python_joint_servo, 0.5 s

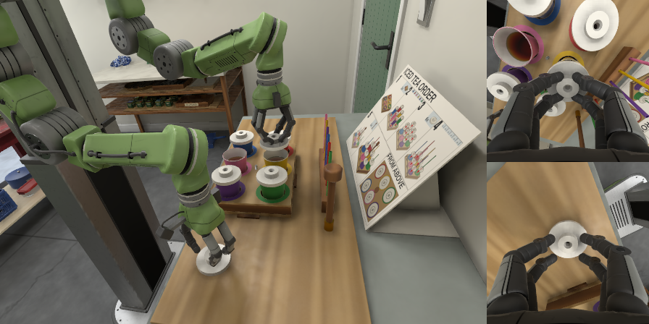R joints 10 -33 49 80 140 119 -20, 376 -251 54, 0 0 -100, -87 50 0, 37, tips 18 -27 146, 18 26 147, -18 26 146, -18 -27 146. L joints -21 -8 62 54 52 -137 -81, 489 42 168, 0 0 -100, 90 44 0, 11, tips 18 13 145, 18 -14 145, -18 -14 145, -18 14 145. Torso joints 815. Base. Camera 579 -597 524, -23 80 -55, 97 20 -12
right.servo_j([0.177, -0.569, 0.860, 1.388, 2.441, 2.069, -0.352])
right.gripper.move(0.037)
right.move_thumb(0.018, -0.027, 0.146)
right.move_index(0.018, 0.026, 0.147)
right.move_middle(-0.018, 0.026, 0.146)
right.move_ring(-0.018, -0.027, 0.146)
left.servo_j([-0.365, -0.136, 1.075, 0.935, 0.900, -2.392, -1.417])
left.gripper.move(0.011)
left.move_thumb(0.018, 0.013, 0.145)
left.move_index(0.018, -0.014, 0.145)
left.move_middle(-0.018, -0.014, 0.145)
left.move_ring(-0.018, 0.014, 0.145)
torso.move(0.815)
base.move(0.000, 0.000, 0.000)

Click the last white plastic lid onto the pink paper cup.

right.servo_j([0.177, -0.559, 0.839, 1.344, 2.486, 1.986, -0.305])
right.gripper.move(0.020)
right.move_thumb(0.018, -0.020, 0.145)
right.move_index(0.018, 0.018, 0.145)
right.move_middle(-0.018, 0.018, 0.145)
right.move_ring(-0.018, -0.019, 0.145)
left.servo_j([-0.365, -0.116, 0.958, 0.959, 0.811, -2.261, -1.505])
left.gripper.move(0.000)
left.move_thumb(0.018, 0.007, 0.143)
left.move_index(0.019, -0.006, 0.142)
left.move_middle(-0.017, -0.005, 0.141)
left.move_ring(-0.017, 0.007, 0.142)
